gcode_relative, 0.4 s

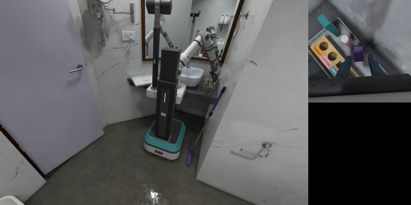R 531 -411 811, 32 -27 -91, -65 -76 0, 40. Base. Camera -1141 -257 1434, 77 30 -56, 38 -93 3

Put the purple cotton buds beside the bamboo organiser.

G91 G1 X0.4 Y0.0 Z-13.7
